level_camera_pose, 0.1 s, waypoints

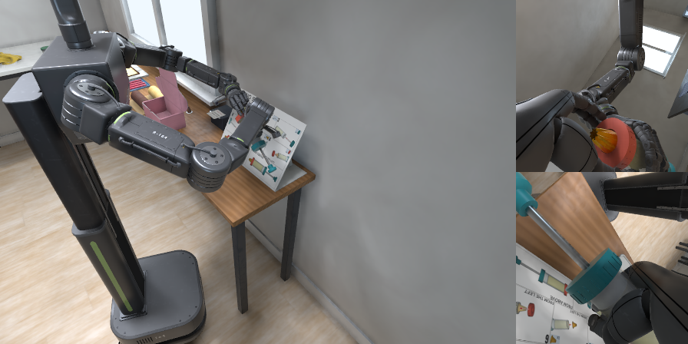R -2 613 927, 32 57 76, -78 62 -13, 0, tips 13 31 101, 17 47 103, 4 35 98, -10 40 100, -23 54 91. L -53 538 956, 48 57 -67, 6 74 67, 62, tips 12 -2 104, 20 -76 105, 5 -77 105, -8 -34 55, -18 -33 50. Base. Camera 1725, 0 64 77, 100 0 0
R499653482532557576422562487000t500500500i500500500m500500500r500500500l500500500 L487635489548557433506574567062t500500500i500500500m500500500r500500500l500500500 B500500500

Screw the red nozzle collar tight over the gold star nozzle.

R499653482532557576422561488000t500520491i500491498m500498499r500498499l500499500 L486635489548556433467583546062i500499500m500500501r500500499
